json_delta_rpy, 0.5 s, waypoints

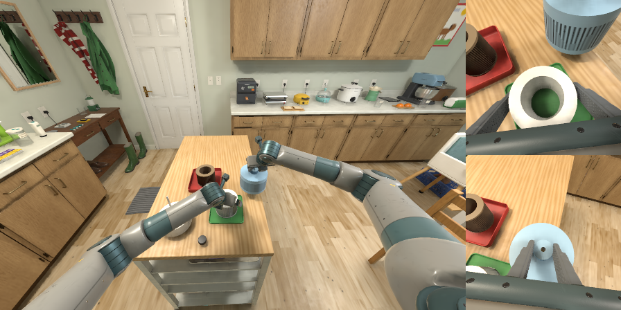R 728 -291 165, 58 -5 -81, -9 -100 -1, 40. L 647 -123 52, 48 -30 -83, -53 -85 0, 128. Base. Camera 142 -24 703, 79 -20 -58, -25 -97 0

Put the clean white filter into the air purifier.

{"right": {"position": {"x": -0.1, "y": 0.2, "z": 0.6}, "grip": 0.00}, "left": {"position": {"x": 1.0, "y": 1.0, "z": -0.3}, "rotation": {"roll": 0.0, "pitch": -0.1, "yaw": 0.1}, "grip": 0.98}}
